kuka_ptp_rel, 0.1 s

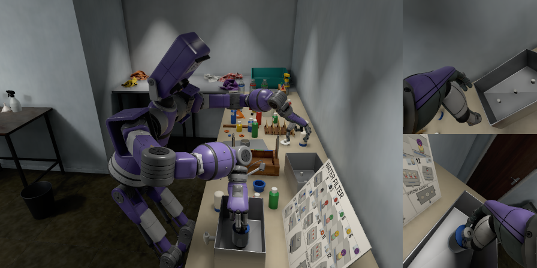R joints 126 48 -109 110 67 -104 136, 497 -269 147, 0 1 -100, 26 -97 0, 22, tips 16 28 124, 24 64 125, 6 65 125, -10 42 56. L joints 93 56 -56 96 49 -84 53, 599 327 192, 0 0 -100, -93 -36 0, 64, tips 15 -7 124, 24 -86 125, 6 -86 125, -10 -40 66. Torso joints 431. Base. Camera 689 -962 818, -38 82 -43, 92 40 -4

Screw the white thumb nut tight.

R: PTP_REL {A1 2.07, A2 -3.49, A3 -3.55, A4 -5.91, A5 8.03, A6 -0.23, A7 8.20}
R: GRIP(7.2)
L: PTP_REL {A1 0.10, A2 -0.03, A3 0.03, A4 -0.05, A5 0.03, A6 -0.06, A7 -0.06}
L: GRIP(64.1)
